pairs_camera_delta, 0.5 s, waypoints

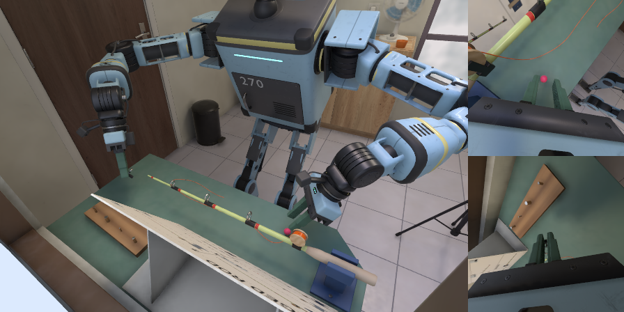R -315 49 716, 13 97 19, -33 -14 93, 7. L 149 159 616, -49 67 55, 7 -60 79, 28. Base. Camera 562, -5 -79 -61

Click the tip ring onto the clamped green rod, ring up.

R: position x=+3 y=-15 z=+18 rotation rx=+4.5 ry=+20.9 rz=-6.6 grip=-7 | L: position x=+0 y=+0 z=+0 rotation rx=+0.2 ry=+0.2 rz=-0.3 | base forward=+0 left=+0 turn_left=+0.0
